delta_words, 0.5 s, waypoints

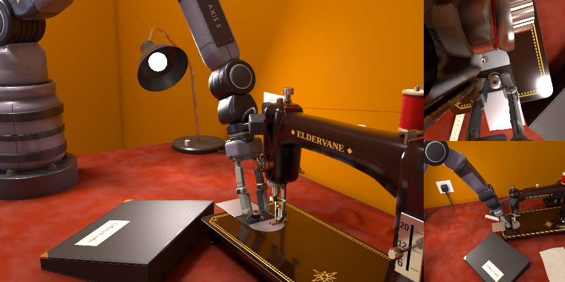R 67 281 671, 18 93 -31, -86 0 -50, 20. Camera 1093, 0 26 97, 100 0 0

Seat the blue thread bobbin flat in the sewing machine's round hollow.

R down 4 open 15
